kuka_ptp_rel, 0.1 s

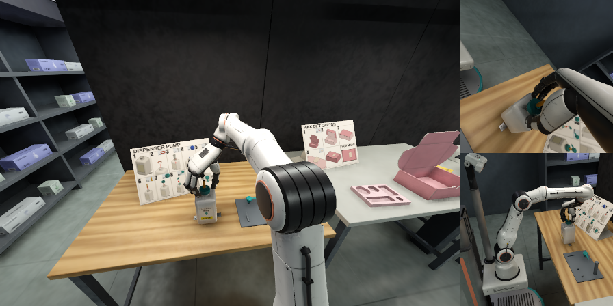R joints -6 18 80 -3 115 -148, 546 175 921, 3 1 -100, -41 91 0, 52, tips 21 30 177, 34 103 178, 9 103 178, -14 57 94, -30 55 84. Torso joints 280. Base. Camera 31 144 1374, 87 -13 -48, -14 -99 0

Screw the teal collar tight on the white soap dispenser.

PTP_REL {A1 -0.35, A2 0.72, A3 -1.08, A4 -1.70, A5 1.98, A6 -2.79}
GRIP(52.0)
